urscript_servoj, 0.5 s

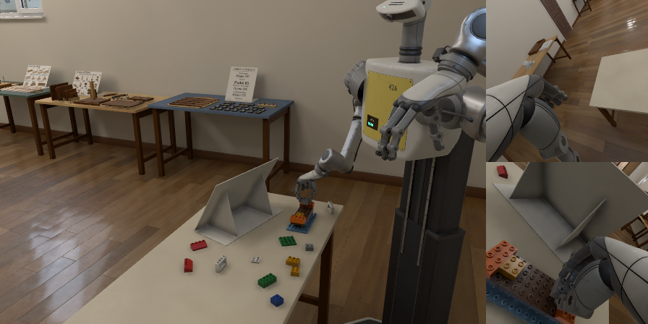R joints -52 54 -27 112 -38 -45 116, 138 -481 99, 0 0 -100, 75 -66 0, 26, tips 15 29 134, 26 70 135, 8 71 135, -11 47 60. L joints -3 83 48 139 93 -99 44, 402 450 667, 0 0 -100, -100 0 0, 104, tips 9 10 133, 25 -112 135, 6 -113 135, -11 -113 131. Torso joints 903. Base. Camera 940 1059 917, -29 -89 -34, -95 32 -2
servoj([-0.9014, 0.9480, -0.4719, 1.9628, -0.6706, -0.7858, 2.0287]) # right
rq_move(192) # right
set_thumb([0.015, 0.029, 0.134]) # right
set_index([0.026, 0.070, 0.135]) # right
set_middle([0.008, 0.071, 0.135]) # right
set_ring([-0.011, 0.047, 0.060]) # right
servoj([-0.0506, 1.4476, 0.8377, 2.4301, 1.6206, -1.7242, 0.7675]) # left
rq_move(0) # left
set_thumb([0.009, 0.010, 0.133]) # left
set_index([0.025, -0.112, 0.135]) # left
set_middle([0.006, -0.113, 0.135]) # left
set_ring([-0.011, -0.113, 0.131]) # left
set_torso([0.903])
set_base([0.000, 0.000, 0.0000])

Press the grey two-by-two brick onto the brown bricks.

servoj([-0.8673, 0.8926, -0.4795, 1.8953, -0.6970, -0.7701, 2.0348]) # right
rq_move(229) # right
set_thumb([0.017, 0.056, 0.125]) # right
set_index([0.023, 0.057, 0.131]) # right
set_middle([0.006, 0.059, 0.131]) # right
set_ring([-0.011, 0.046, 0.061]) # right
set_base([0.000, 0.000, -0.0002])
